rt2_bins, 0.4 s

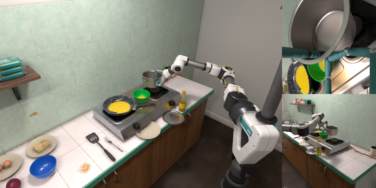R 455 -747 244, 56 -40 -72, -59 43 -69, 3, tips 0 -11 167, 2 4 163, -8 2 164. Base. Camera 563 686 1040, 1 -84 -54, -100 0 -1

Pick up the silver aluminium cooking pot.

0 111 102 100 128 128 118 255 128 128 128 128 128 128 128 128 128 128 128 128
